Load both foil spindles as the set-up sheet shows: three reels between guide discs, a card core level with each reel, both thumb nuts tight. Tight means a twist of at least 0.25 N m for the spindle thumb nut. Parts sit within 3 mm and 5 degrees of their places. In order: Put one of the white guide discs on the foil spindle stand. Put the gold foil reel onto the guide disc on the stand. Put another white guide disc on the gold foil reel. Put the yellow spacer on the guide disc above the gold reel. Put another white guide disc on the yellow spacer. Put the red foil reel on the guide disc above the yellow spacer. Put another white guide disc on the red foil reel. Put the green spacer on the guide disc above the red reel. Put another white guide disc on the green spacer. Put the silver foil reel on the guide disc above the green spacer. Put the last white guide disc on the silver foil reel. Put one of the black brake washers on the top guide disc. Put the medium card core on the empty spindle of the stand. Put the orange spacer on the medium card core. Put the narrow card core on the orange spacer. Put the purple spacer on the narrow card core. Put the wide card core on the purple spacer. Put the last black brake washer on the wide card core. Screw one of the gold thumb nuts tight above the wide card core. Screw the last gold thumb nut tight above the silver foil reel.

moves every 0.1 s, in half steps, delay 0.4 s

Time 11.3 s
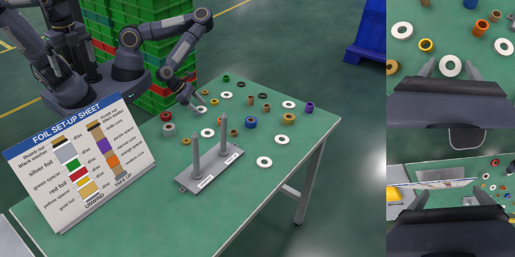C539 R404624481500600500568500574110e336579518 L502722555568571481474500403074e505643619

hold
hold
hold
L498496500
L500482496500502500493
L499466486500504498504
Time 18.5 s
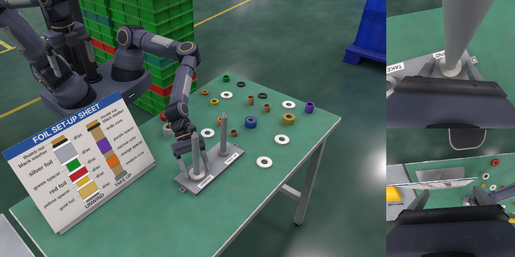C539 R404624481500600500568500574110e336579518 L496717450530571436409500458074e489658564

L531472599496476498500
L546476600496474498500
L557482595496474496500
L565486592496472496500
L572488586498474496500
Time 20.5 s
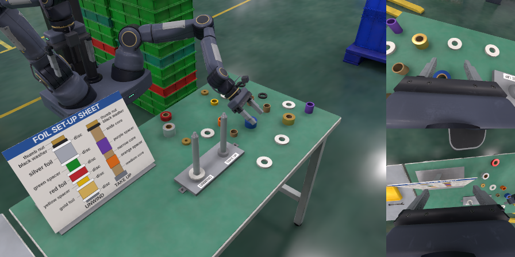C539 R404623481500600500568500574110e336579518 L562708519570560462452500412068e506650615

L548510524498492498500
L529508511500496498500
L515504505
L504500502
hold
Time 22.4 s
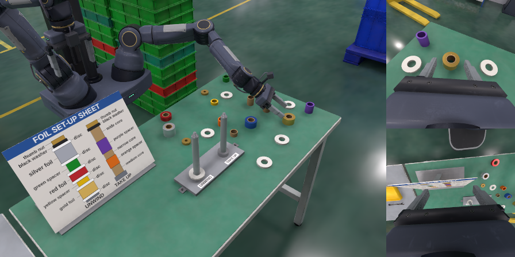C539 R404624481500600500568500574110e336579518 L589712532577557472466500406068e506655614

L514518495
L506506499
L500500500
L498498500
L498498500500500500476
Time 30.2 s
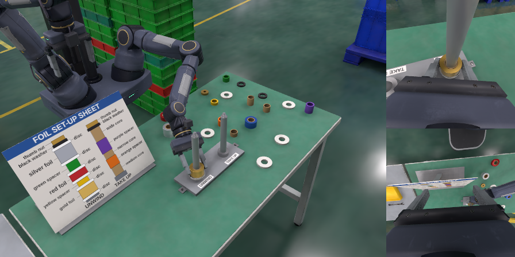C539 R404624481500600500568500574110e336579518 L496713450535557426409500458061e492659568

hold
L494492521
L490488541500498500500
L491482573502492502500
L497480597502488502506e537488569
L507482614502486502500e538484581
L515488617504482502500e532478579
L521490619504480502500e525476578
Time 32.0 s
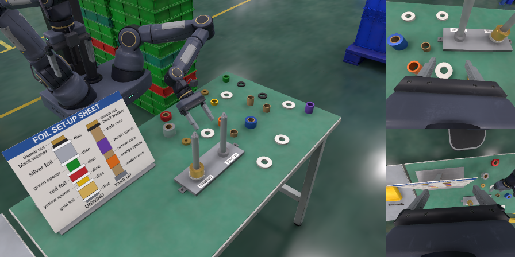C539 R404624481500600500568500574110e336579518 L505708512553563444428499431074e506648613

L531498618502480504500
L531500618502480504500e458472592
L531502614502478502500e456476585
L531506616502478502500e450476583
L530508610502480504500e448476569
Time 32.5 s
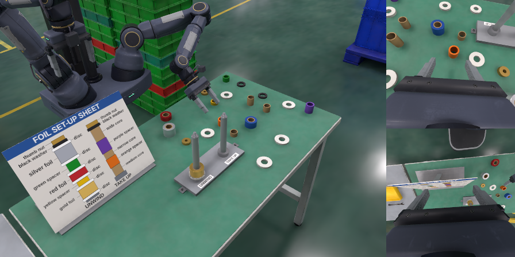C539 R404624481500600500568500574110e336579518 L514709542560567456441499419074e502642638

L530512602502480504500e452480563
L528514586502484502500e460488548
L521514556502488502500e477498528
L515512533
L507508513500496500500
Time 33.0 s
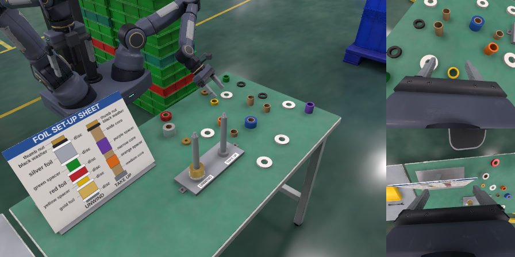C539 R404623481500600500568500574110e336579518 L523710572565569469457499410074e489634660

L503502506
L500500502
hold
hold
hold
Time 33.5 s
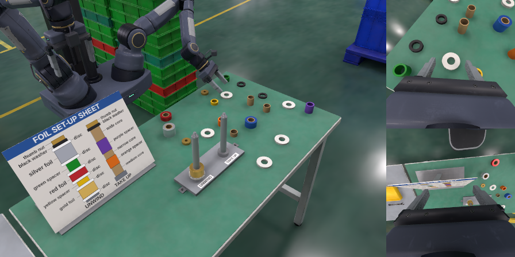C539 R404624481500600500568500574110e336579518 L528713586566571475466500406074e483634668

hold
hold
L496498498
hold
L496498498
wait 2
L504506496
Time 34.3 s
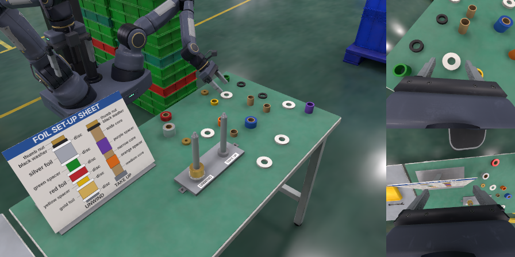C539 R404624481500600500568500574110e336579518 L528714586567571476466500406074e484634668

L509516493
L515530491
L521536488
L517530490
L512518495
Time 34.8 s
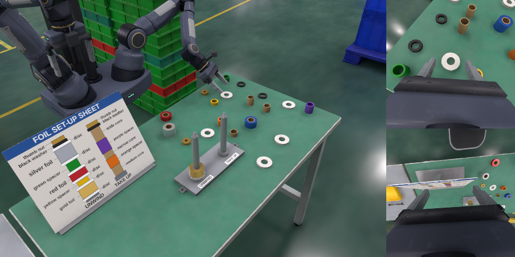C539 R404624481500600500568500574110e336579518 L529715585567571476466500406074e484635668

L504508498
hold
hold
L498498500500500500477
hold
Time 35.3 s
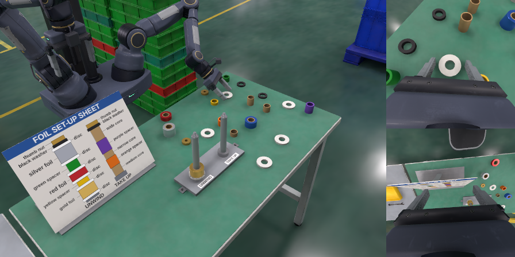C539 R404623481500600500568500574110e336579518 L533722583567571476466500406074e488643665

hold
hold
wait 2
L498496500500500500491
L495482494500502500500
L492464481500504500500
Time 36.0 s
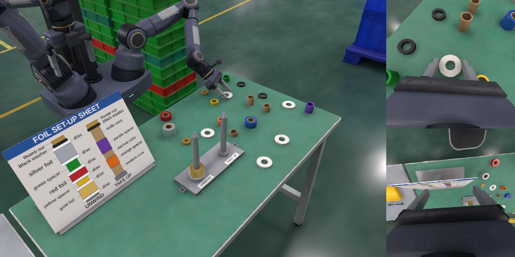C539 R404624481500600500568500574110e336579518 L533722582566571476466500406056e489643665

L484446453500508500500
L477438428500512500500
L471436410500516500500
L469440404500518500500e524472437
L469444401500518500500e524478437
L469448401500518500500e524482433
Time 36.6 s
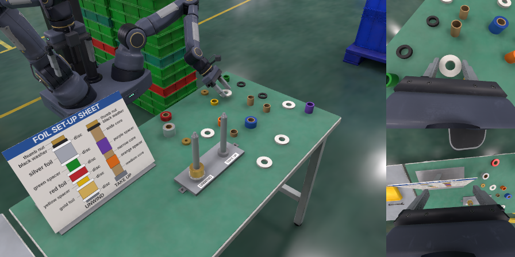C539 R404623481500600500568500574110e336579518 L531714576565571473462500408056e489638662

L468446399500518500500
L469446401500518500500
L466448399498518500500
L467450401498518498500e514492430
L466450399500518500500e513498426
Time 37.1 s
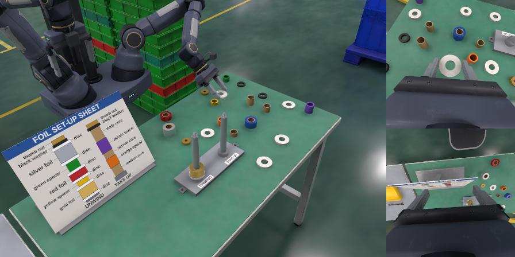C539 R404623481500600500568500574110e336579518 L523700550560571463448500415056e495630646

L469450401500518500500
L468448399498518500500
L469452401498518500500
L468454399500518500500
L470456398500516498500e498508418
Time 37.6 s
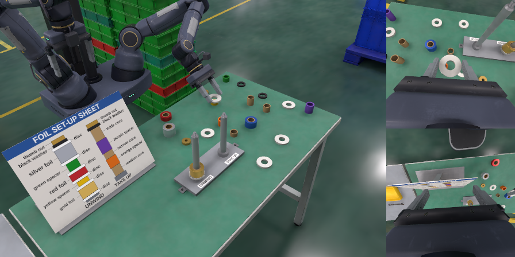C539 R404624481500600500568500574110e336579518 L515687523553571454435500424056e499626627

L470458396498516498500e496516416
L470462396498518500500
L472464394498518500500
L474468392500518498500
L474474392500518498500
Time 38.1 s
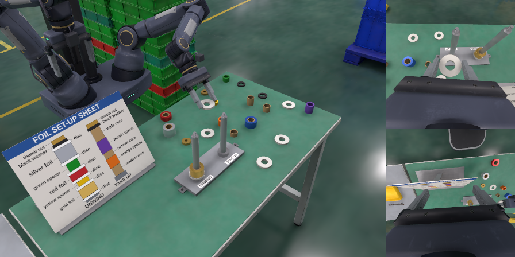C539 R404624481500600500568500574110e336579518 L507675496546571446424500435056e499625606

L474476392498520500500
L477482402498518500500
L482488415498514500500
L488494441498510498500
L493500465498506498500
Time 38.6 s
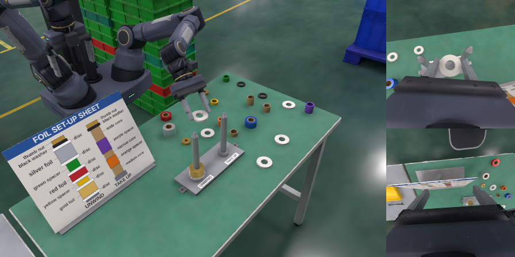C539 R404624481500600500568500574110e336579518 L500667468536571440414500449056e493628583

L497500484
L500500496
hold
hold
L498498502
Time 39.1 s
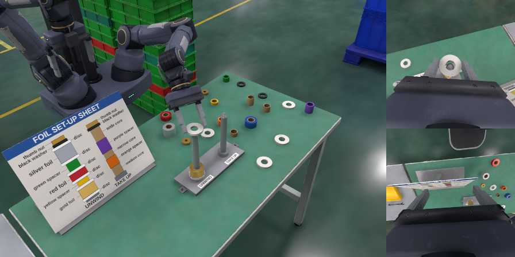C539 R404624481500600500568500574110e336579518 L496666450530571436409500458056e485633566

hold
hold
hold
L500498504
L503498506
hold
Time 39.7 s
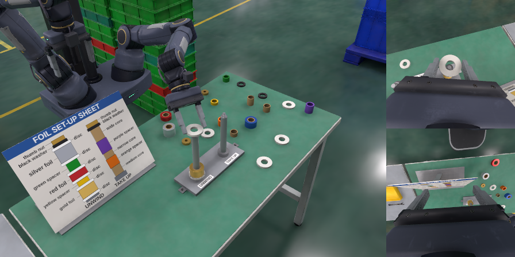C539 R404624481500600500568500574110e336579518 L496666450530570436409500458056e485633565

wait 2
L498508502
L498520502500502500500
L498528502e508522499
L498532502
L498546502
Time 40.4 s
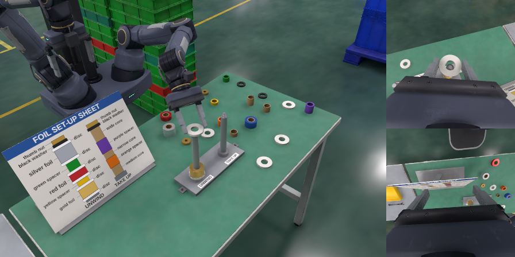C539 R404624481500600500568500574110e336579518 L496666450530570436409500458056e485633566

L498560504
L500574502
L500580502
L498584502
L498582504
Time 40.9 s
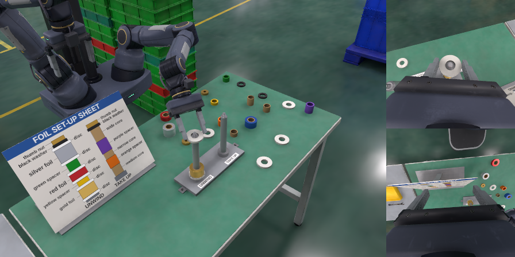C539 R404624481500600500568500574110e336579518 L496674450530571436409500458056e487637566

L498578502
L500570502
L500550504
L498530504500500500518e502524500
L498512502
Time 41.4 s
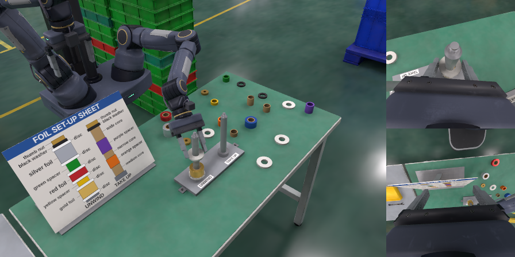C539 R404624481500600500568500574110e336579518 L496695450530571436409500458056e489647566

hold
hold
hold
hold
hold
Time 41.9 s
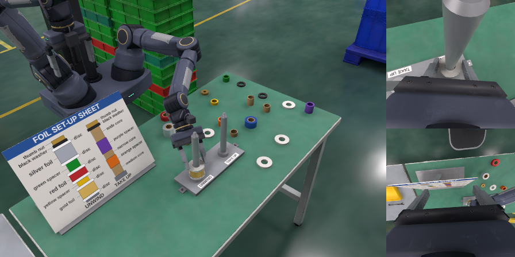C539 R404624481500600500568500574110e336578518 L496707450529571436409500458056e489653565

hold
L496492518500498500500
L491488537500496500500
L492486567500490500500
L497488593500482500478
L504492610500476500500
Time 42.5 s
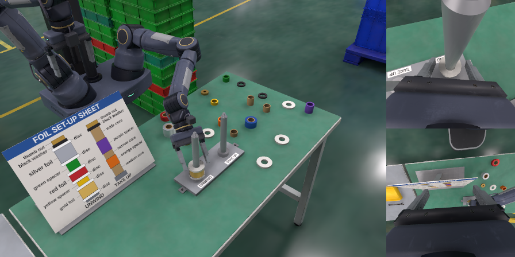C539 R404624481500600500568500574110e336578518 L496707451529571436409500458074e489653565

L511498612500472500500
L514502611502470500500e524484562
L517504615502470500500e522490564
L517504613500470502500
L517504615500470500500
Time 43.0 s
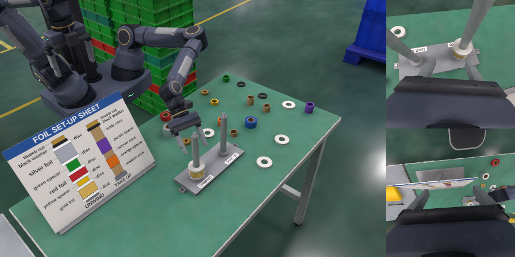C539 R404624481500600500568500574110e336578518 L495705471538570440416500446066e496647578

L517504615502470500500
L517506615502470500500
L519506615500470500500e508492562
L519506615500470500500e506496562
L517506613502468500500e506496562
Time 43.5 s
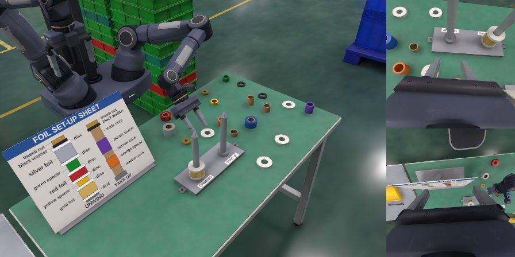C539 R404623481500600500568500574110e336579518 L500706501552570452433500426052e502642595

L517508613502468500500e502494560
L517510617502468500500
L517510617500468500500
L515510613500468500500
L516512611502470500500
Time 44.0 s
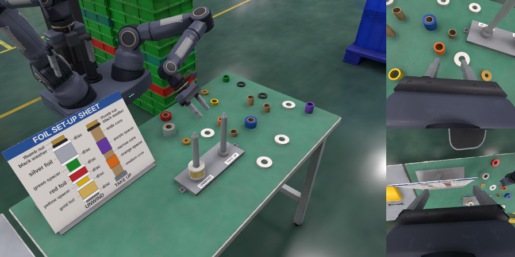C539 R404624481500600500568500574110e336579518 L505707530563571468455500411052e504640611

L515512593502474500500
L513514577500478500500e490504547
L513514549500484500500e497510534
L511512531
L507508513502496500500
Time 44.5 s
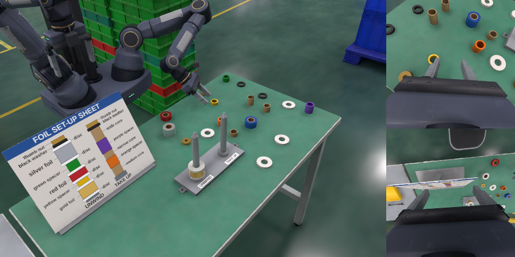C539 R404624481500600500568500574110e336579518 L509710559570571486481500402052e503637628

hold
hold
hold
hold
hold
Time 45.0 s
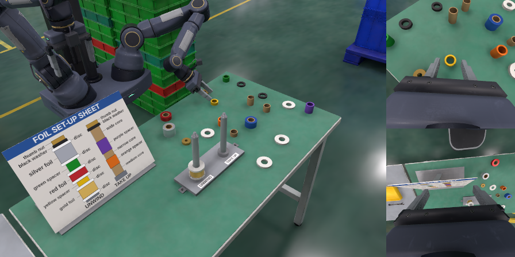C539 R404624481500600500568500574110e336579518 L512714569570571494491500400052e501638636

hold
hold
L498498500
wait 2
L504508500
L512518499
L520528500
L526534500
L520530500
L512518499498500500500
L506506499
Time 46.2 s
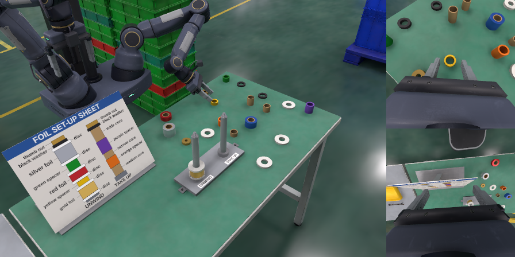C539 R404624481500600500568500574110e336579518 L513715568570571494491500400052e502640636

hold
hold
L498500500500500500476
hold
hold
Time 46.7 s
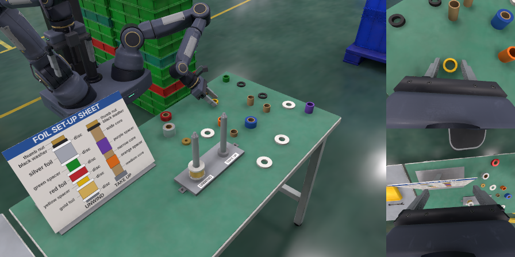C539 R404624481500600500568500574110e336579518 L518722568570571493491500400052e502644636

hold
hold
hold
L498494500
L495482494500502500500
L495466484500504500490
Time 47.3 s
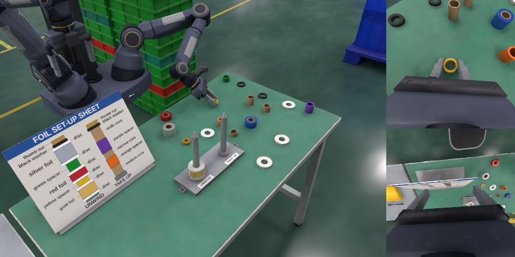C539 R404624481500600500568500574110e336579518 L518722568570571493491500400035e502644636

L492448457500512500500
L487436431500518500500
L484434413500522500500e500470456
L481438407500524500500e502478454
L481442401500526498500
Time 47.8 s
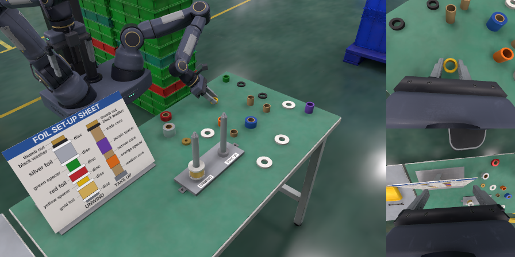C539 R404624481500600500568500574110e336579518 L518717566570571492489500401035e502641636

L479444402498528498500
L478444400498528500500
L481444401500526500500
L481446401500526500500e497492446
L478446400500526500500e497496446
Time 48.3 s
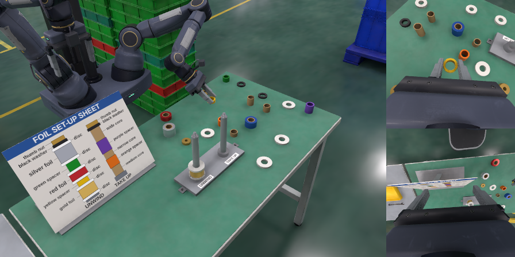C539 R404624481500600500568500574110e336579518 L513701542567571477468500405035e502633624

L478446400498526500500e495498444
L478446400498526500500
L479450402498524500500
L478450398500526500500
L478452398500526498500
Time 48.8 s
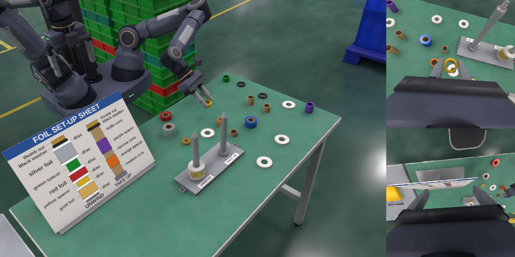C539 R404624481500600500568500574110e336579518 L508687515559571462446500416035e501629610

L480454397498526498500e486512435
L480458397498526500500
L480462395498528500500
L482466395498528500500
L482470395498528500500
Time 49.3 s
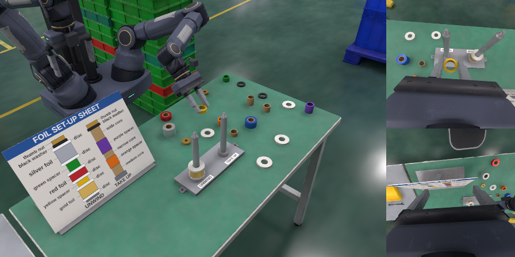C539 R404624481500600500568500574110e336579518 L503675488549571450429500430035e498628594

L483476409498524498500
L487484425498520498500
L493494450500514500500
L495500470500508500500
L497500486
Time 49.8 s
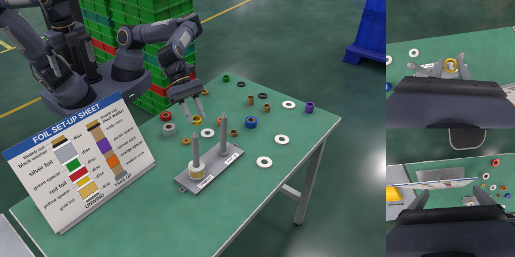C539 R404624481500600500568500574110e336579518 L498666460535571439414499450035e491632575

hold
hold
hold
hold
hold
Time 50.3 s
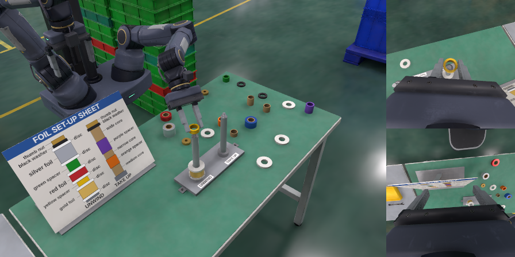C539 R404624481500600500568500574110e336579518 L496665450530571436409500458035e485635565

L502498504
hold
L500498504
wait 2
L500508504500502500500
L500520504
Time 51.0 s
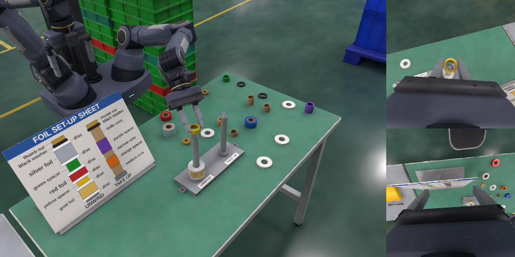C539 R404624481500600500568500574110e336579518 L496665450530571436410500457035e485635565

L500528504
L498530502
L498542502e508526501
L498556502e510534501
L500568502498500500500e512540503
L500576502
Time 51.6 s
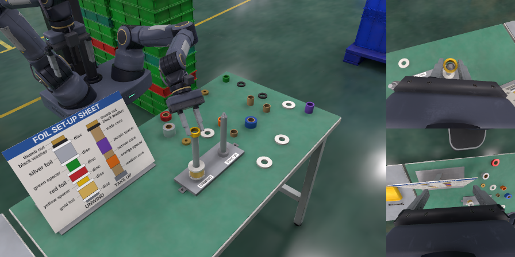C539 R404624481500600500568500574110e336579518 L496670450529571436409500458035e486636566

L498582502
L498582502
L498576502
L500564504
L498546502
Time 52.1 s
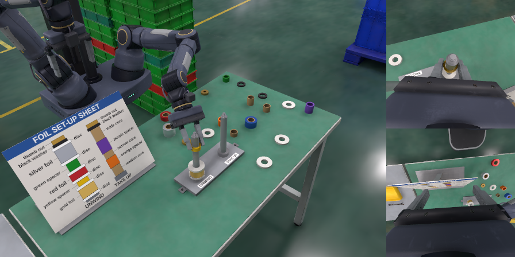C539 R404624481500600500568500574110e336579518 L496687450529571436409500458035e489645566

L498526502500500500517
L500510502
hold
hold
hold
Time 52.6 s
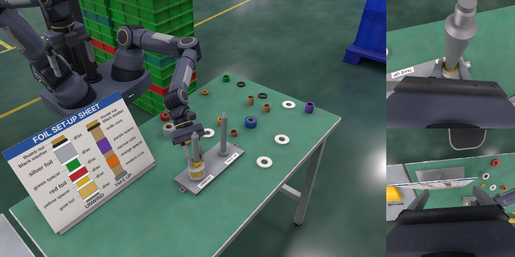C539 R404624481500600500568500574110e336579518 L496704450529571435409499458035e490653566

hold
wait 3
L494494517
L489490535
L490488565500496500500
L492492587500490500522e536484563
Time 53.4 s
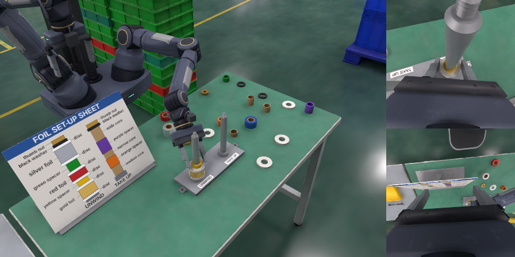C539 R404624481500600500568500574110e336579518 L496705450529571436409500458052e489654565

L502500602500486500500e537486571
L508508606500484500500e535492577
L514512607500484500500
L514514607500484500500
L516516607500482500500
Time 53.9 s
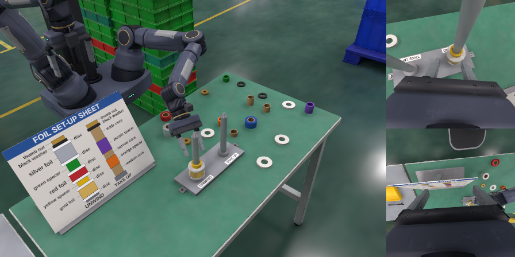C539 R404624481500600500568500574110e336579518 L494703465533571437411500454052e495650575

L516516605502482500500
L516516605502482500500e515502577
L516516603500484500500
L517516591500484500500
L517518575500486500500
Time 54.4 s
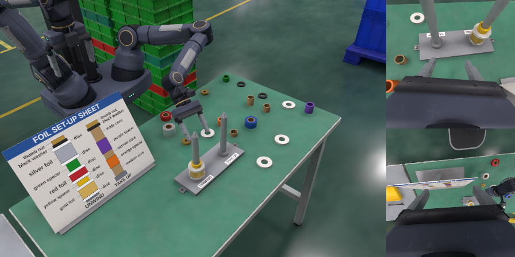C539 R404624481500600500568500574110e336579518 L498707492542570442419500441074e503648595

L512518545500490500500
L510518523
L505512510502498500500
hold
L500498502
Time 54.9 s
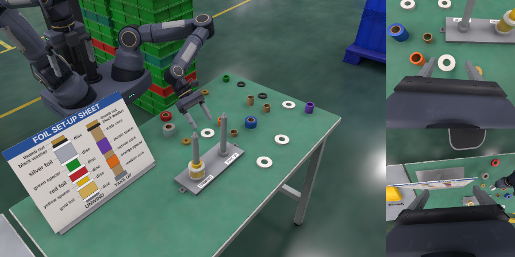C539 R404623481500600500568500574110e336579518 L503711515549570448428500431074e506648613

L500498500
hold
hold
hold
hold
L498498500
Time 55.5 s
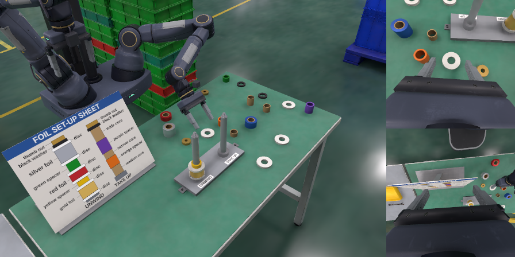C539 R404624481500600500568500574110e336579518 L504714517550571450429500430074e506649615

hold
hold
L498498500
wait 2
L502508496
L505518489
L512530481
L516536478
L515532485
L509520491
L504508496
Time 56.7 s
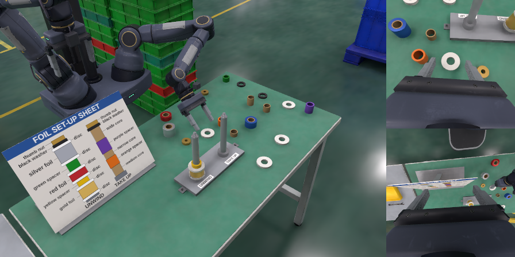C539 R404624481500600500568500574110e336579518 L505715516550571450429500430074e506651613

hold
hold
L498498502500498500477
hold
hold
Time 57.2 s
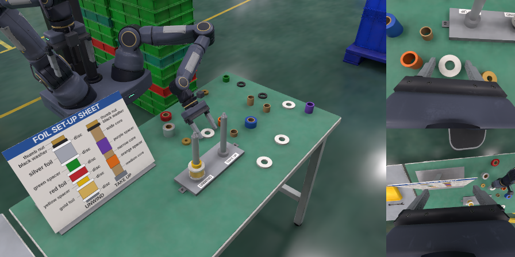C539 R404624481500600500568500574110e336579518 L508722512550571450429500430074e506656610

hold
hold
hold
hold
hold
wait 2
